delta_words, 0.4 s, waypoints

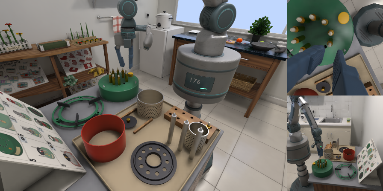R -68 286 690, 0 100 0, 100 0 0, 22. Base. Camera 454, 1 56 83, 100 -2 0

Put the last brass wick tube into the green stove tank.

R right 116 down 13 near 118 cw 13 B500500500
